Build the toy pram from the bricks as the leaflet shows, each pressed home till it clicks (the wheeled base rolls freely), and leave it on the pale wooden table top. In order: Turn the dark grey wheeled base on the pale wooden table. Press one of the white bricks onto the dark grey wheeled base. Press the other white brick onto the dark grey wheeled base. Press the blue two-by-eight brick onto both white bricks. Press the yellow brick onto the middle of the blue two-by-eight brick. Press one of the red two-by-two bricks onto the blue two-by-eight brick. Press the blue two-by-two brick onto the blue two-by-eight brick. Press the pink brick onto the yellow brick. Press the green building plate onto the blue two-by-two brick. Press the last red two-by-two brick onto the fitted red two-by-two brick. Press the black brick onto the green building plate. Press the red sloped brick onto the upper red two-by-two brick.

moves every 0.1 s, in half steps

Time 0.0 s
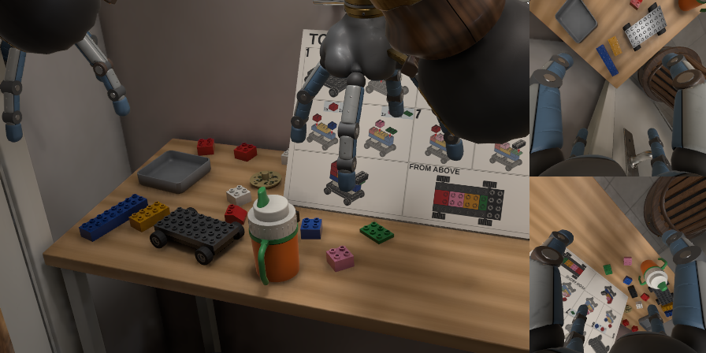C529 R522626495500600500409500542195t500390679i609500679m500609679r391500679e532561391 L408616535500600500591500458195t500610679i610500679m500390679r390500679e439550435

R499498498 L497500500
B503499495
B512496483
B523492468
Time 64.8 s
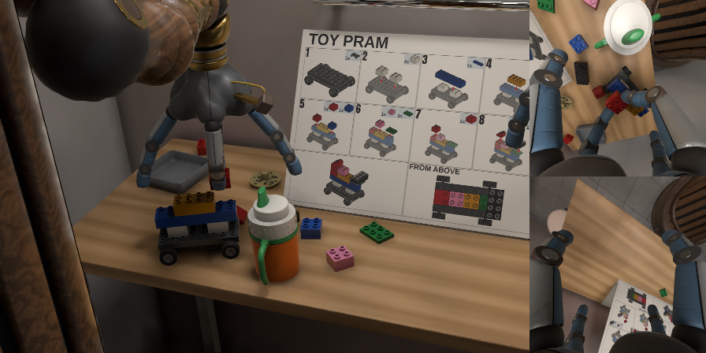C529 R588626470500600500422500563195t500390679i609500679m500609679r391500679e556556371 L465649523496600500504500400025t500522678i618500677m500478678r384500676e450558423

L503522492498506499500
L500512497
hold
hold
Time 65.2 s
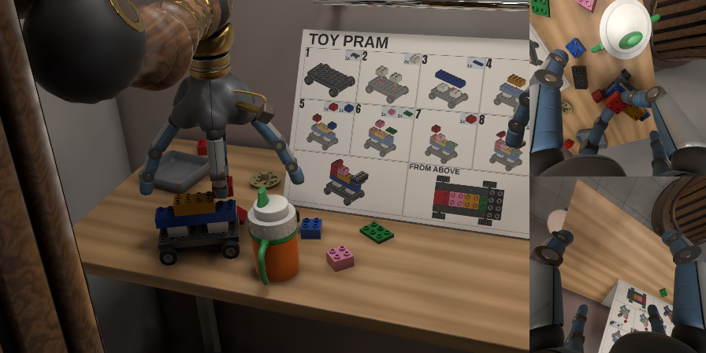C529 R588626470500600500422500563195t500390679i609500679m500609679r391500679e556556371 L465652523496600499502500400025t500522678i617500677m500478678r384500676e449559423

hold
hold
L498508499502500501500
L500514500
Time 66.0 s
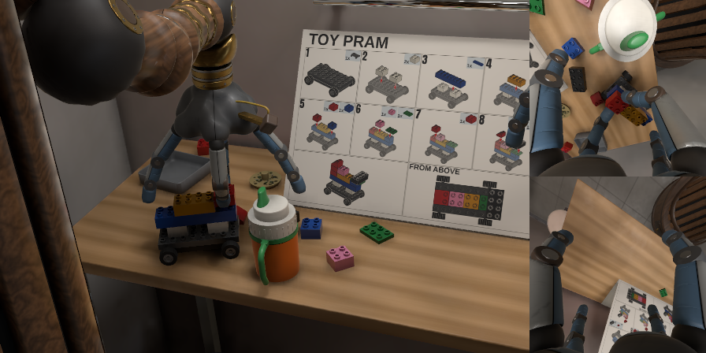C529 R588626470500600500422500563195t500390679i609500679m500609679r391500679e556556371 L465656523495600500502500400025t500522678i617500677m500478678r384500676e449559424

L496508499
L497506500
L497504500
L497504500
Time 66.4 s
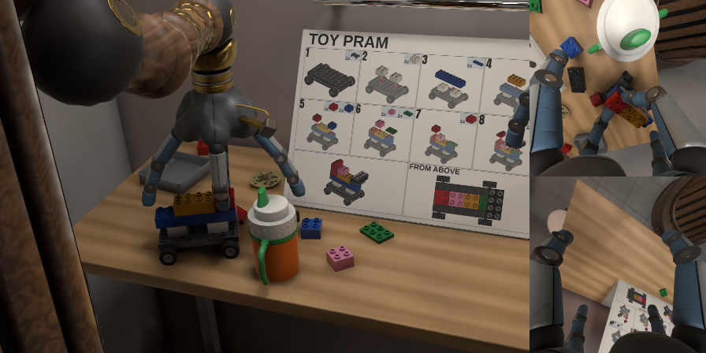C529 R588626470500600500422500563195t500390679i609500679m500609679r391500679e556556371 L465657523495600500502500400025t500522678i617500677m500478678r384500676e449559424

L497506500
L497510498
L497514498
L498514499
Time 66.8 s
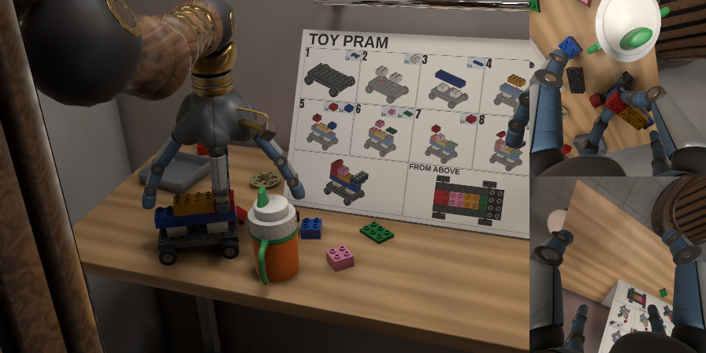C529 R588626470500600500422500563195t500390679i609500679m500609679r391500679e556556371 L465658523495600500502500400025t500522678i617500677m500477678r384500676e448560424

L498512499
hold
hold
Lt500477486i499500500
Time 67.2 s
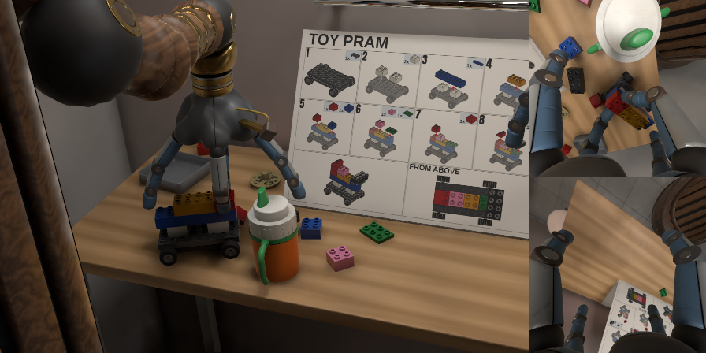C529 R588626470500600500422500563195t500390679i609500679m500609679r391500679e556556371 L465658523496600500502500400024t500522678i617500677m500478678r384500676e448560425

L497508498t500488494m500518491
L497502498t500499500i501500500m500501500
L497500498t500501500i501500500m500499500e494504501
Lt500502500m500499500
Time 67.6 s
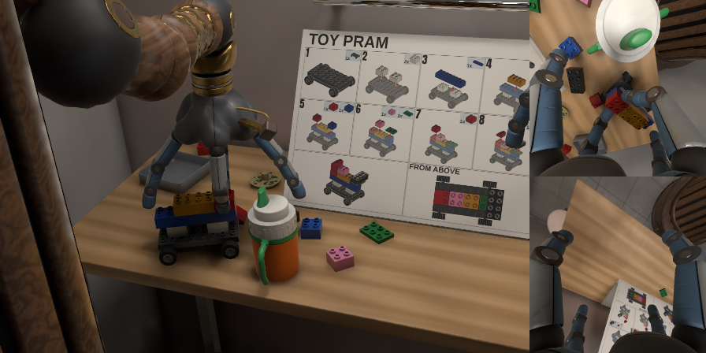C529 R588626470500600500422500563195t500390679i609500679m500609679r391500679e556556371 L465658523495600500502500400028t500523678i618500677m500475678r384500676e448560424

L497500500t500502499m500499499
Lt500503500m500498500
L498492499t500507500i511500493m500493500r488500494
L501478498t500507501i516500491m500492501r483500491
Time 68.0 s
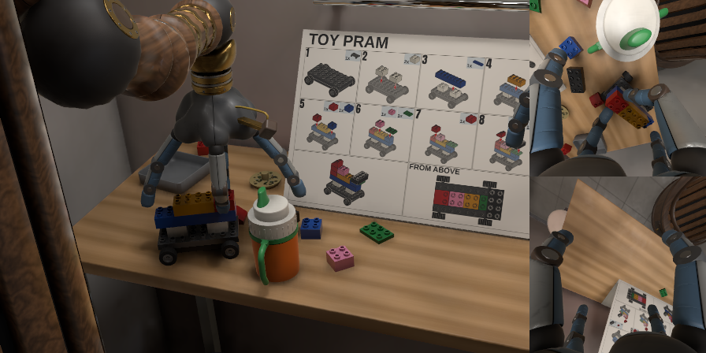C529 R588626470500600500422500563195t500390679i609500679m500609679r391500679e556556371 L465657523496600500502500400037t500528678i622500674m500472678r379500674e448560424

L518460503498504499500i517500490m500495501r479500487
L544448507498510496500i516500489r481500487
L567452509496514495500i511500492
L587468509496518492500i510500492r492500494
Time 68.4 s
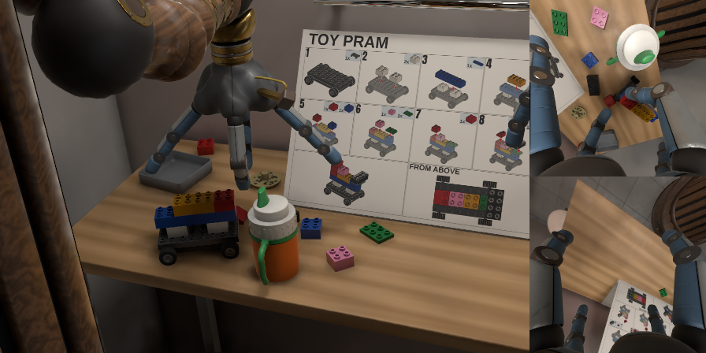C529 R588626470500600500422500563195t500390679i609500679m500609679r391500679e556556371 L477647524498600498494498400044t500532679i641500662m500468679r357500660e451558425

L598486502497522490500i506500494r496500497
L600500491497522490500
L600512481497520490500i503500497r499500499
L599522473498520489500i505500496
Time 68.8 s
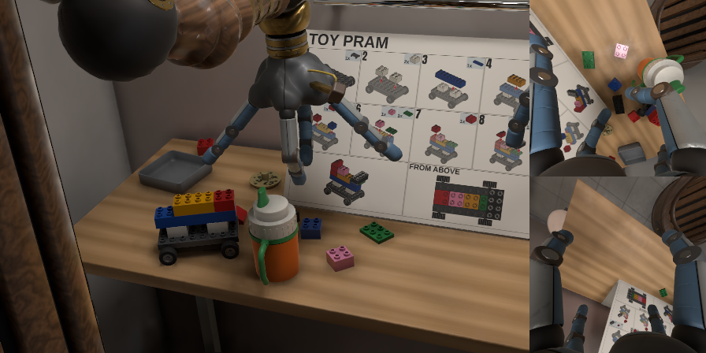C529 R589626470500600500422500563195t500390679i609500679m500609679r391500679e556556371 L500648522504600495478496403044t500532679i641500662m500468679r355500659e456557430

L599530466499520487500i505500496
L596536463499518487500i504500496r497500497
L590540461501518488500i501500499
L584544462501516488500i501500499
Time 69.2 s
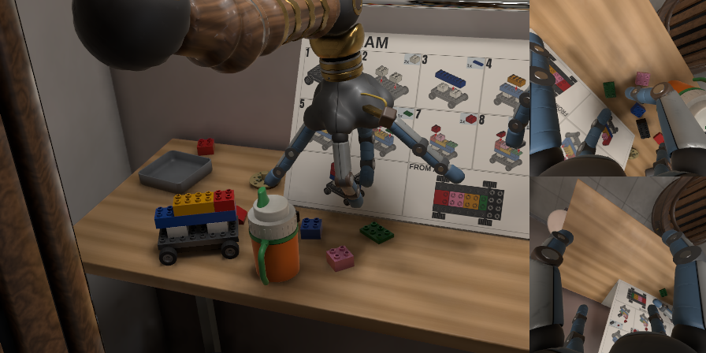C529 R588626470500600500422500563195t500390679i609500679m500609679r391500679e556556371 L521657514510599494464498407044t500532679i644500660m500468679r357500660e459556434

L572546466500514490500i503500497e516492522
L552544473500510490500e515494523
L533538482500506493500
L514530491
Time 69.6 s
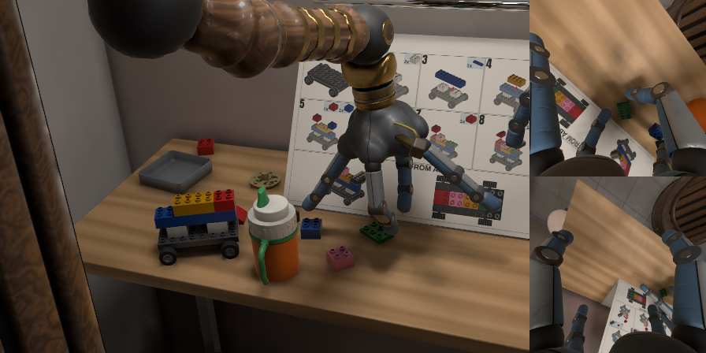C529 R589626470500600500422500563195t500390679i609500679m500609679r391500679e556556371 L531666509513599493458499409044t500532679i644500660m500468679r357500660e462555438

L504518495
L497508498
hold
hold
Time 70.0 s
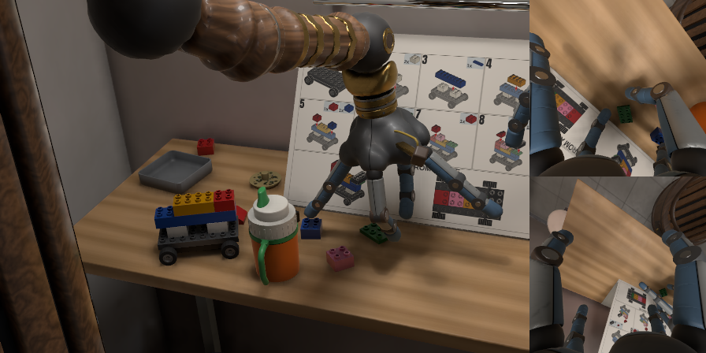C529 R588626470500600500422500563195t500390679i609500679m500609679r391500679e556556371 L532668509514599493458500409044t500532679i643500660m500468679r357500660e461555439

L498498499
L498504499
L498516499
L497522500
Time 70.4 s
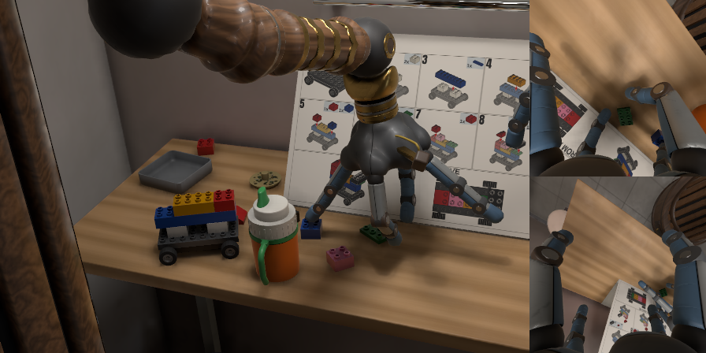C529 R588626470500600500422500563195t500390679i609500679m500609679r391500679e556556371 L532670509514599493458500409044t500532679i643500660m500468679r357500660e461555440

L496520502
L500514500r498500498
L508508496r498500498
L520504492r496500496
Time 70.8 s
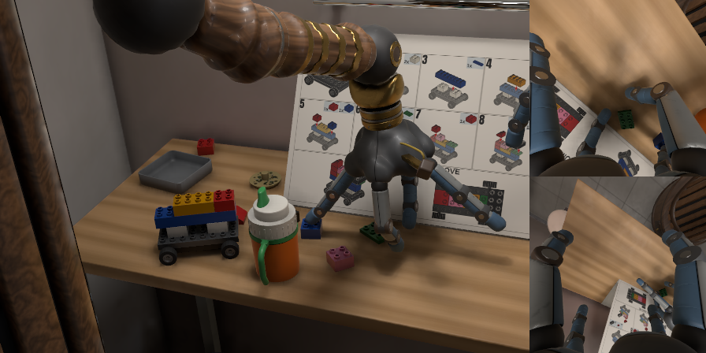C529 R588626470500600500422500563195t500390679i609500679m500609679r391500679e556556371 L533672509512599494458500409044t500532679i643500660m500468679r352500656e462555443

L534502490r499500499
L541500488r499500499
L541500488
L531502491r501500501
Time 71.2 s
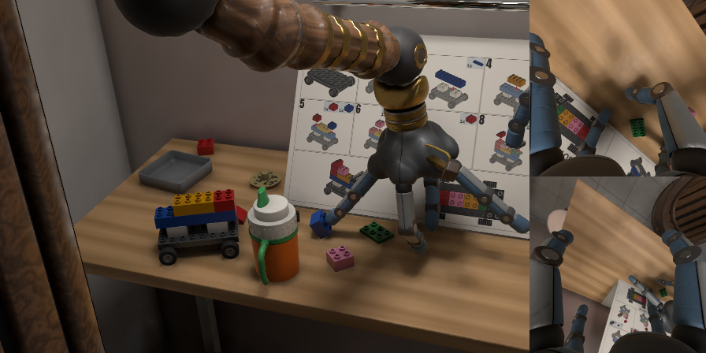C529 R589626470500600500422500563195t500390679i609500679m500609679r391500679e556556371 L542673506513599494458500409044t500532679i643500660m500468679r352500655e466553447

L519498494
L510496497r501500501
hold
hold
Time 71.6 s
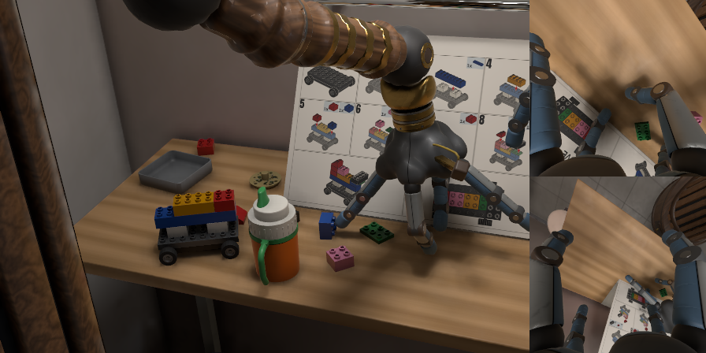C529 R588626470500600500422500563195t500390679i609500679m500609679r391500679e556556371 L544673506514599493458500409044t500532679i643500660m500468679r353500657e468552448

Lr501500500
hold
Lr499500499
Lr495500496
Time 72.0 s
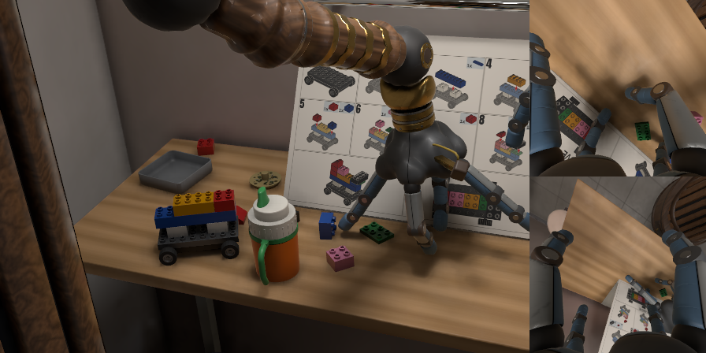C529 R588626470500600500422500563195t500390679i609500679m500609679r391500679e556556371 L544673506514599493458500409044t500532679i643500660m500468679r358500661e467552448

L497496498r495500496
Lr498500498
L496498499
Lr500500499
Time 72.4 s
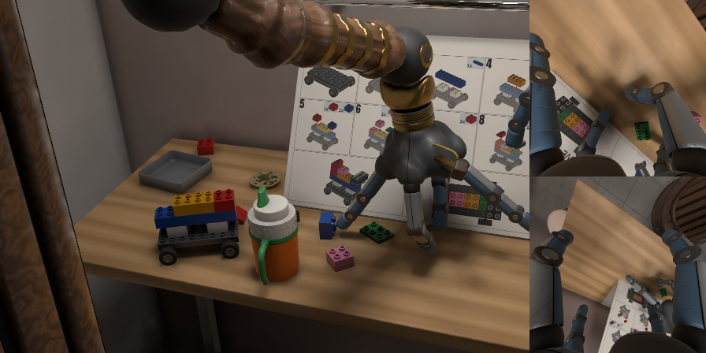C529 R588626470500600500422500563195t500390679i609500679m500609679r391500679e556556371 L544673506514599493458500409044t500532679i643500660m500468679r356500660e467552448

hold
L498496499t500503500m500497500r496500496
L497488498t500508500m500492500r497500497
L497480498t500509500m500491500r497500497
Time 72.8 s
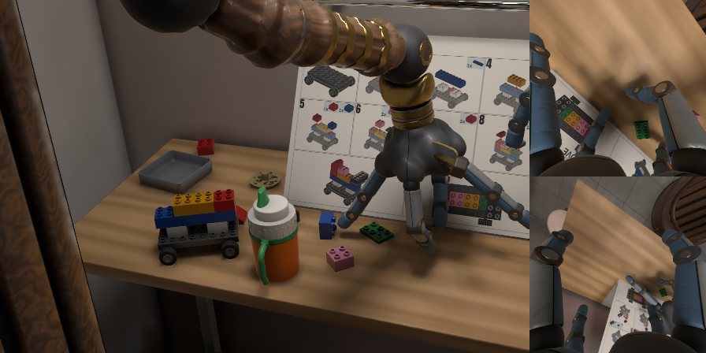C529 R588626470500600500422500563195t500390679i609500679m500609679r391500679e556556371 L544671506514599493458500409053t500537679i643500660m500464679r358500661e467552447

L497476498e508492489
L497472500r497500497
L497468500r497500497
L490466503r497500497
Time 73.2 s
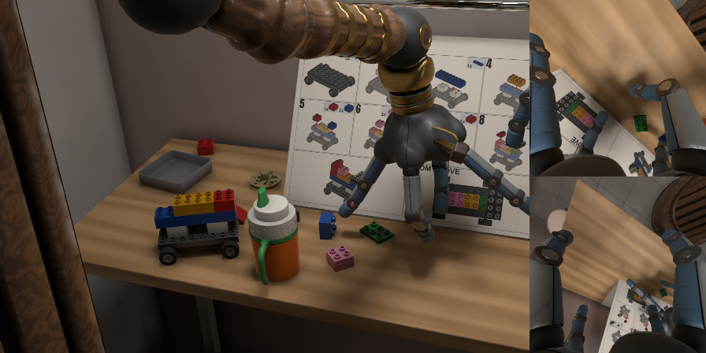C529 R588626470500600500422500563195t500390679i609500679m500609679r391500679e556556371 L544665506514599493458500409063t500541679i643500660m500459679r361500663e468551443

L468462514500494500500r497500497
L444462526500488500500r497500497
L420480539502484501500e480512480
L407502544500480503500r495500496
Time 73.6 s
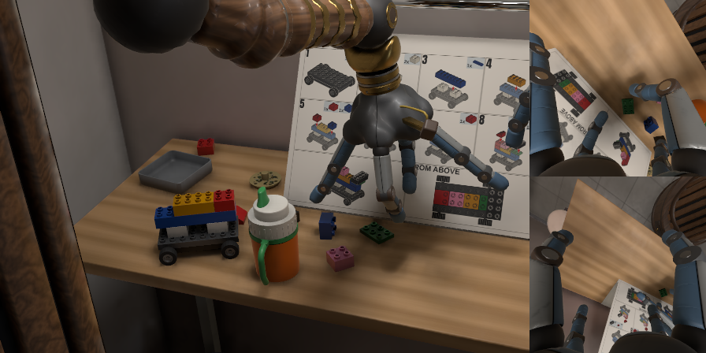C529 R588626470500600500422500563195t500390679i609500679m500609679r391500679e556556371 L531660512515599496467501406063t500541679i643500660m500459679r363500665e464553436

L402516543499478502500
L410522539500480500500
L426526530500484500500r495500496
L446528520499488502500r495500496
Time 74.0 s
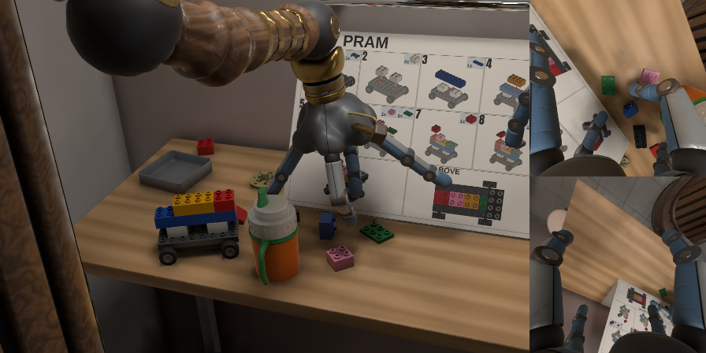C529 R588626470500600500422500563195t500390679i609500679m500609679r391500679e556556371 L514665520515599497480500402063t500541679i643500660m500459679r357500661e457558436

L469526512500492503500
L486522505502496501500
L494512501
hold
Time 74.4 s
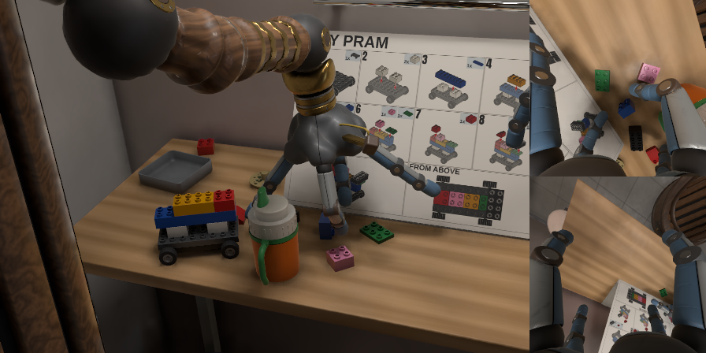C529 R589626470500600500422500563195t500390679i609500679m500609679r391500679e556556371 L511669521515599498483500401063t500541679i643500660m500459679r354500658e455559437

hold
L480508503506506512500t500497500i503500498m500503500e502500504
L468518507515512523500t500492500m500509500e495504504
L471522506517512525500t500488500m500513500
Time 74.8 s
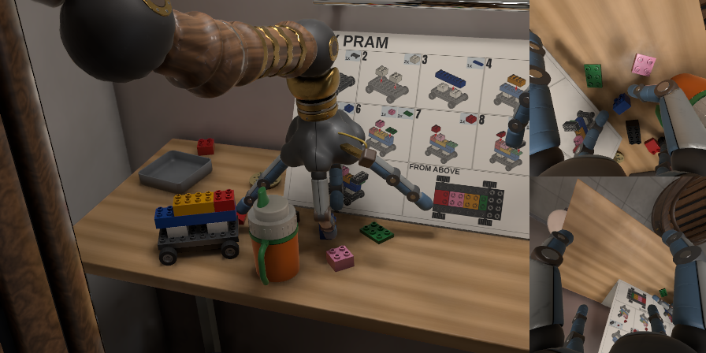C529 R588626470500600500422500563195t500390679i609500679m500609679r391500679e556556371 L507672522504600504477505403054t500537679i645500658m500463679r354500657e454560437

L480518503513510519500t500488500m500513500
L489510502506506512500t500488500m500513499
Lt500496498i499500501m500507497r501500501
L496498499t500487493i495500505m500520489r505500504
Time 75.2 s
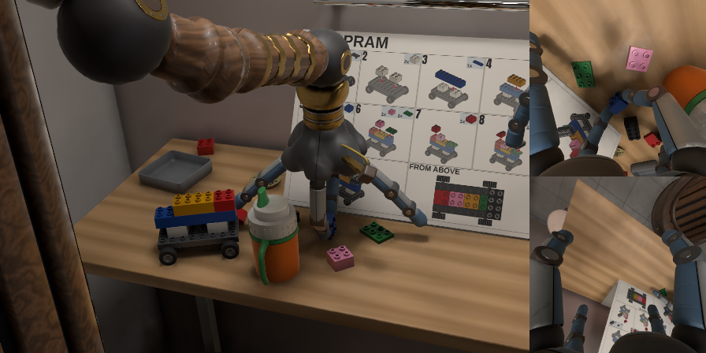C529 R588626470500600500422500563195t500390679i609500679m500609679r391500679e556556371 L505674523497600508473507404030t500525678i645500658m500476678r354500658e453561438

Lt500497499i500499500m500504499r501500500
Lt500489496i496500503m500513495r503500503
L497496500t500479489i496500504m500526485r507500505
L498488499t500473483i492500506m500538474
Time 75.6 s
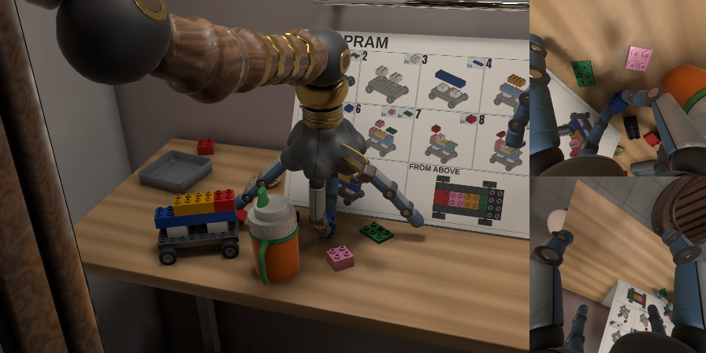C529 R588626470500600500422500563195t500390679i609500679m500609679r391500679e556556371 L505673523497600508473507404025t500523678i641500662m500477678r360500663e453561438

L502474497t500476485i492500506m500534477r509500507
L517460487500504500500t500479488i492500506m500531480r505500504
L534452477500510500500t500481489i492500505m500529482r502500501
L555464461500518500500i492500505m500528483
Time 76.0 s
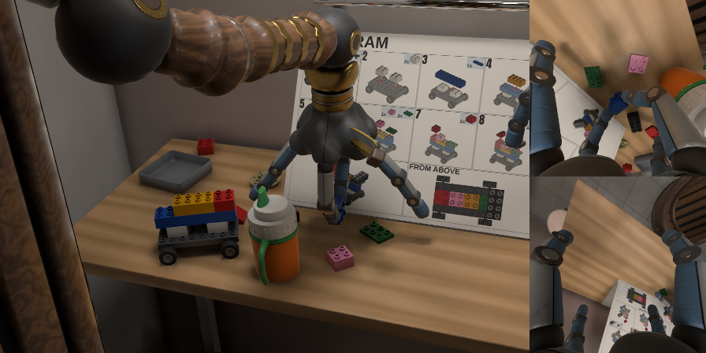C529 R588626470500600500422500563195t500390679i609500679m500609679r391500679e556556371 L510665520497600508468507405025t500522678i631500669m500478678r370500670e454559434

L571482450500522500500t500482490i492500505m500527484r501500500
L575498444500520500500t500483490i492500505m500526484r505500503e527482497
L571506443500518500500i491500505m500526485r507500504e529480501
L565514444500518500500t500483491m499525485r507500504e525484506
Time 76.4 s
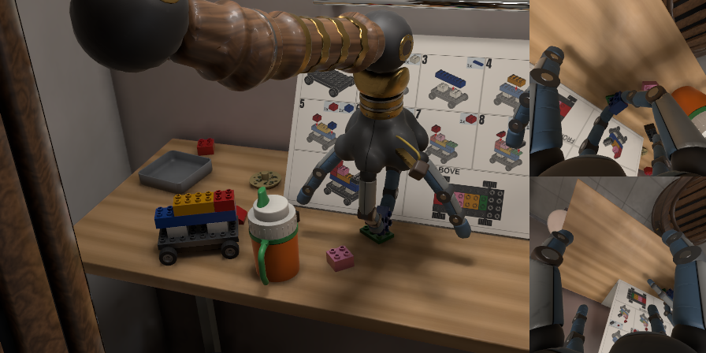C529 R589626470500600500422500563195t500390679i609500679m500609679r391500679e556556371 L527665507498600509454507411025t500523678i621500675m500478678r375500673e459556433

L556520449501514498500e521488512
L540528462500510497500i496500502r504500502e519492518
L524532473
L511528488500502497500t500484491i497500501m500524486r503500501
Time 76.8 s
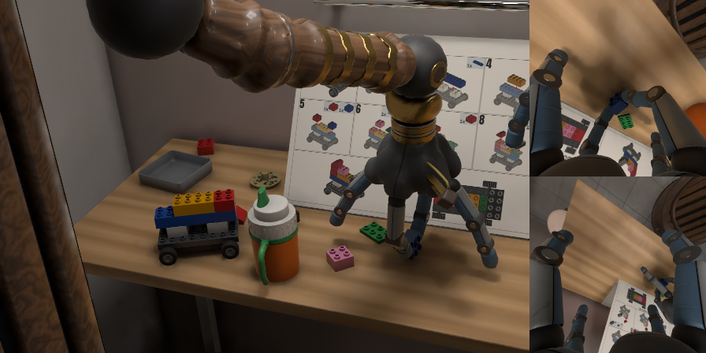C529 R588626470500600500422500563195t500390679i609500679m500609679r391500679e556556371 L535672500499600509449507414025t500523678i617500677m500478678r380500675e462554436

L502518497500502497500m500523486r503500501
L496510499m500523487
Lr503500501
hold
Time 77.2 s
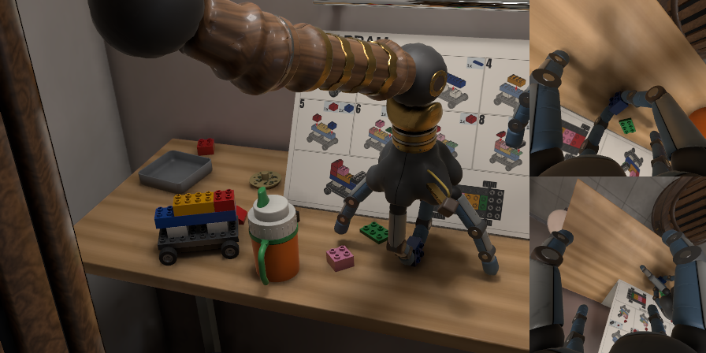C529 R588626470500600500422500563195t500390679i609500679m500609679r391500679e556556371 L535674500499600509448507415025t500523678i616500677m500478678r383500677e462554437

hold
Lt500492496m500512494
Lt500501500m500501500r499500500
Lm500499500
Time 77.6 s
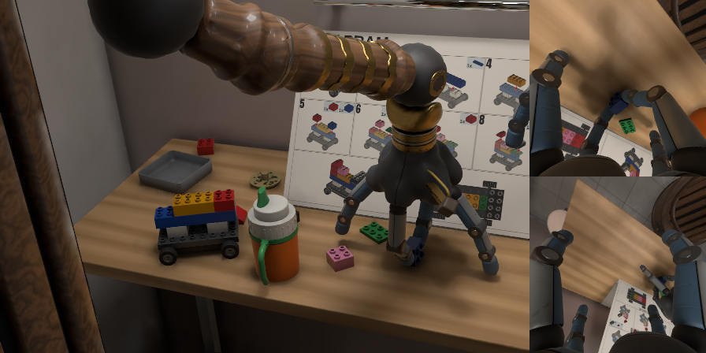C529 R588626470500600500422500563195t500390679i609500679m500609679r391500679e556556371 L535674500499600509448507415028t500524678i616500677m500477678r383500677e462554437

Lt500501500m500498500
Lt500501499m500498499
Lt500502499m500498499
Lt500510500i512500494m500490500r488500493
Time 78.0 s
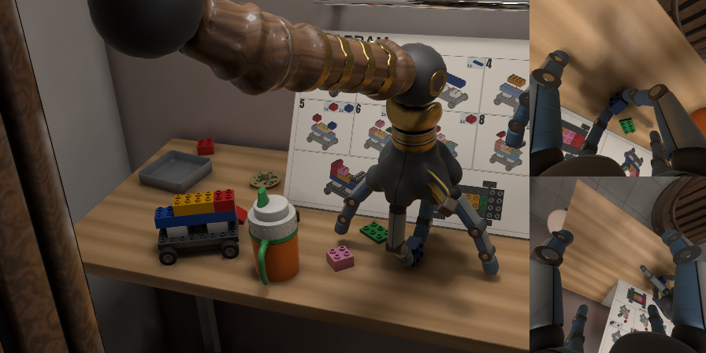C529 R588626470500600500422500563195t500390679i609500679m500609679r391500679e556556371 L535674500500600509448507415032t500526678i616500677m500474678r383500677e462554437

Lt500514501i520500489m500485501r483500490
Lt500513501i521500488m500486501r479500487
Li517500488r484500489
Li512500491r487500490
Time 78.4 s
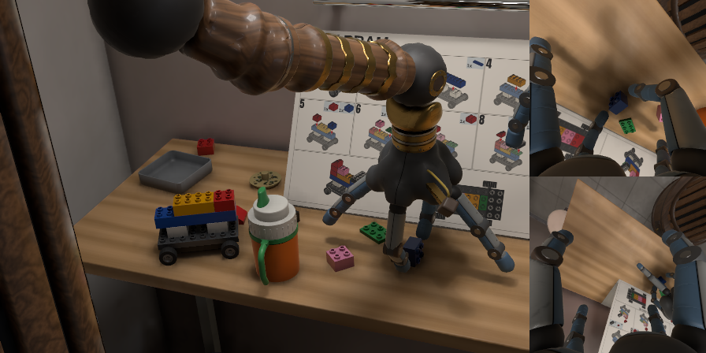C529 R588626470500600500422500563195t500390679i609500679m500609679r391500679e556556371 L535674500500600509448507415061t500540679i639500664m500460679r361500663e462554437

Lt500501500i508500493m500498500
Lr495500496
Lr497500498
L503496492i502500499
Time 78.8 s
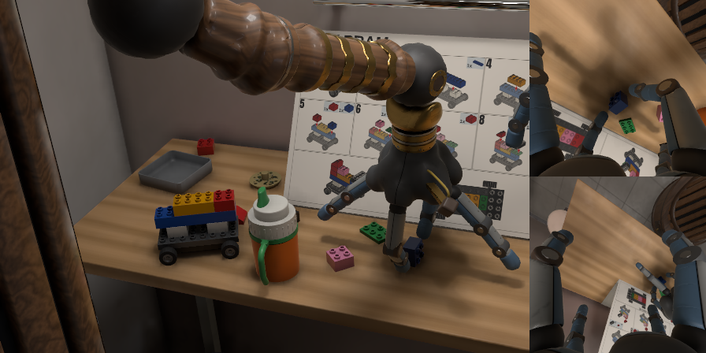C529 R588626470500600500422500563195t500390679i609500679m500609679r391500679e556556371 L535674500499600509448507415063t500541679i645500658m500459679r354500657e462554437

L513494482
L518492471
L516492465
L508492459i501500499r499500499
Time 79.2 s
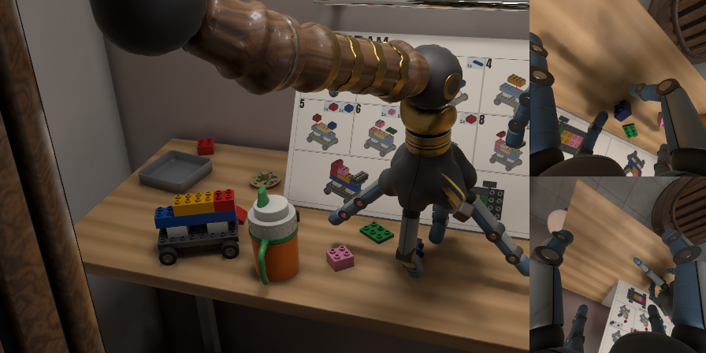C529 R589626470500600500422500563195t500390679i609500679m500609679r391500679e556556371 L539673493499600509448507415063t500541679i645500659m500459679r355500659e463553436

L498494462
L488496469
L481498482
L479498492r498500498
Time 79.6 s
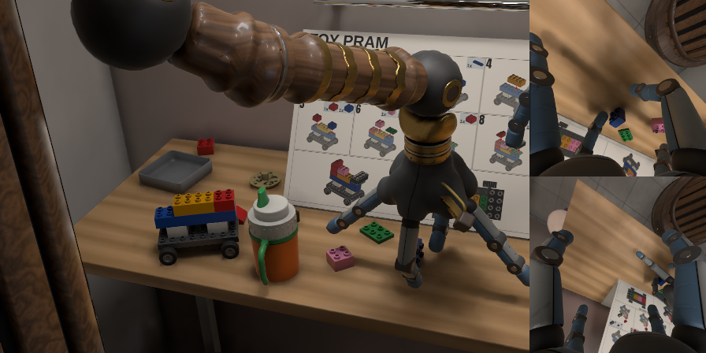C529 R588626470500600500422500563195t500390679i609500679m500609679r391500679e556556371 L537672488500600509448507415063t500541679i644500659m500459679r356500659e460554430

L479498502
L481498509e500498500
L480496510
L477492511
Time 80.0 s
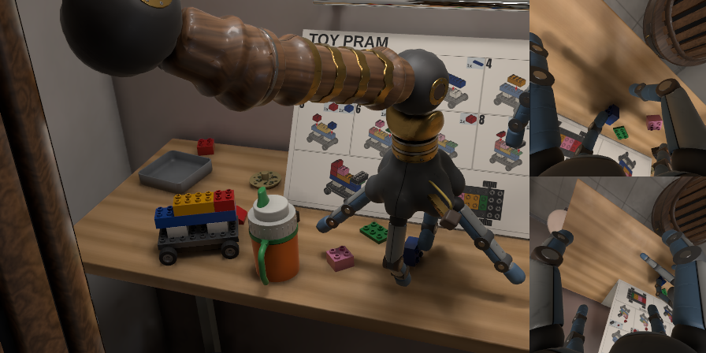C529 R589626470500600500422500563195t500390679i609500679m500609679r391500679e556556371 L533672489500600508448507415063t500541679i644500659m500459679r356500659e457555429

L475490511
L472488514
L469490515
L477490515498500499500
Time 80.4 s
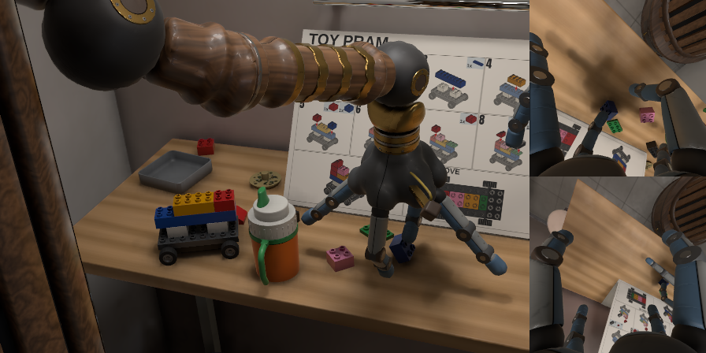C529 R588626470500600500422500563195t500390679i609500679m500609679r391500679e556556371 L528669492500600509448507415062t500541679i644500659m500460678r356500659e453557426

L492484514495500496500
L504480525490500493500
L510478537484498488500
L506486544482496484500
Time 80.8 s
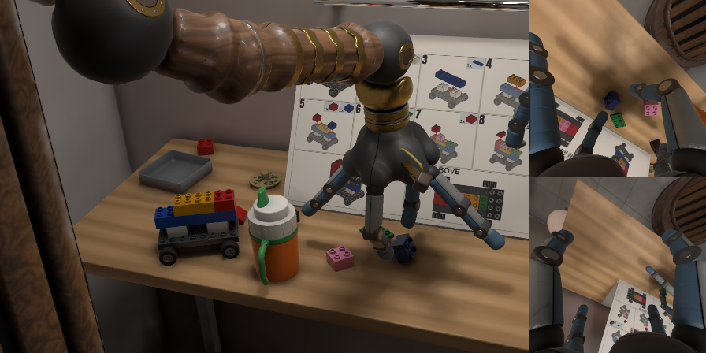C529 R589626470500600500422500563195t500390679i609500679m500609679r391500679e556556371 L529666498507600500449503414062t500541679i644500659m500459679r356500660e455557429

L501498540483496485500
L496510529488496489500
L496516512e514498522
L496514502
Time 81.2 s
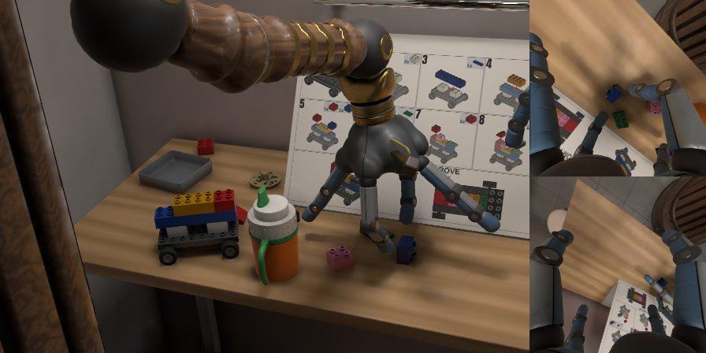C529 R588626470500600500422500563195t500390679i609500679m500609679r391500679e556556371 L530668503513599493451500413062t500541679i644500659m500459679r356500660e458557435

hold
hold
hold
hold
